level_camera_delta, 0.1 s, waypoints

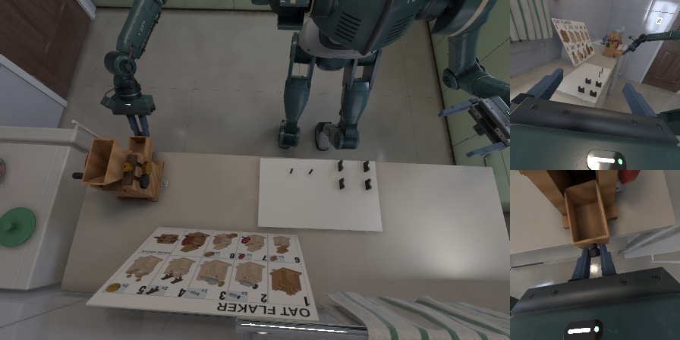R -380 689 329, -2 80 -60, -100 -1 2, 18. L 495 548 258, -96 7 -28, -28 10 96, 110. Base. Camera 739, -2 96 29, 100 2 0

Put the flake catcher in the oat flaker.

R503502460500497500491 L500500500 B500500500
